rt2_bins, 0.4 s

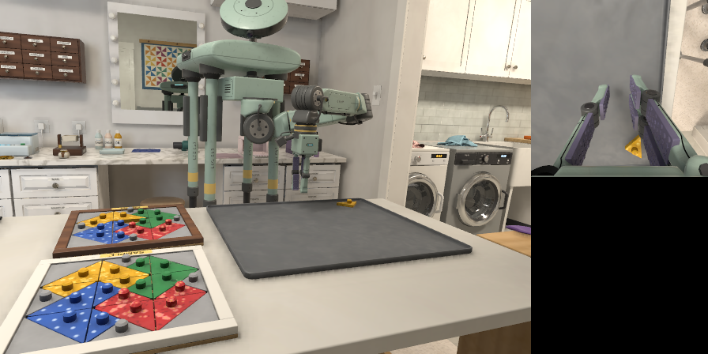R 557 -23 81, 1 -1 -100, -97 25 -1, 26. Base. Camera 1373 -589 293, -86 47 -19, 47 88 4

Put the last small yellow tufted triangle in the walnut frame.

0 131 205 123 127 128 133 200 128 128 128
